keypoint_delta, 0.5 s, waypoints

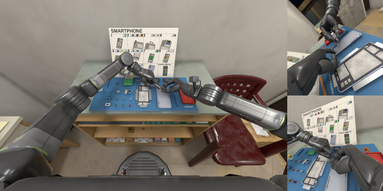R 113 425 371, -79 61 9, 10 -3 99, 3, tips 15 38 124, 23 56 126, 6 55 126, -10 43 56, -22 41 51. L 35 480 441, 16 99 -1, -98 16 9, 0, tips 32 -78 94, 29 -110 121, 5 -40 64, -10 -37 59, -22 -37 55. Base. Head 0 50. Camera 496, 0 79 61, 100 0 0

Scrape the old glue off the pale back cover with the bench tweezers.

R502501465498498505497498496t502515495i499491497m500494497r500500500l500500500 L501504498496500501496501501t501501500i499507502m500500500r500500500l500500500 B500500500 E499499
